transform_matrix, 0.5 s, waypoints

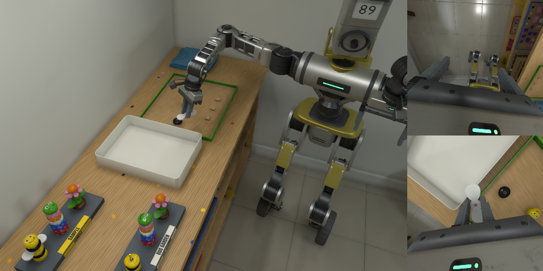R 313 -513 141, 23 -11 -97, -43 -90 0, 24. L 358 186 400, 0 0 -100, 0 -100 0, 110. Base. Camera 1236 126 1069, -62 -37 -69, -52 86 1
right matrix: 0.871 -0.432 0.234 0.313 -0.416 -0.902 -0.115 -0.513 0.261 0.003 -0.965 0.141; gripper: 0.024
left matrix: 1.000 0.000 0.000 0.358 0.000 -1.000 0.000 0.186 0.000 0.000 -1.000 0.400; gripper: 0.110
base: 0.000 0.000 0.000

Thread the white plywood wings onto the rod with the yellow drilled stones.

right matrix: 0.949 -0.183 0.256 0.410 -0.176 -0.983 -0.050 -0.431 0.261 0.003 -0.965 0.168; gripper: 0.016
